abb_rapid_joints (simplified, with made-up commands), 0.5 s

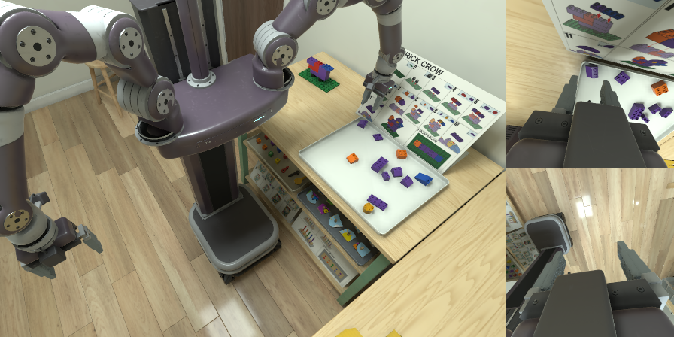R joints 60 11 42 93 0 34 -60, 238 -498 236, 0 0 -100, 0 -100 0, 94. L joints 75 44 32 77 -1 27 19, 171 598 109, -1 -1 -100, 100 6 -1, 43. Torso joints 796. Base. Camera 654 -273 866, -51 32 -80, 55 83 -2
T_ROB_R: MoveAbsJ [60.1,10.7,42.0,93.0,-0.1,34.4,-60.1], v10, fine, tool0;
T_ROB_R: g_MoveTo 94.0;
T_ROB_L: MoveAbsJ [74.6,43.7,32.4,77.0,-0.8,27.3,19.4], v10, fine, tool0;
T_ROB_L: g_MoveTo 42.9;
Set_torso [795.6];
Set_base [0.0,0.0,0.0];

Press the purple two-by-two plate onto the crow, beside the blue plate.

T_ROB_R: MoveAbsJ [60.2,10.6,42.0,93.1,0.0,34.4,-60.2], v10, fine, tool0;
T_ROB_L: MoveAbsJ [62.9,53.8,30.8,68.8,-0.2,26.7,3.8], v300, fine, tool0;
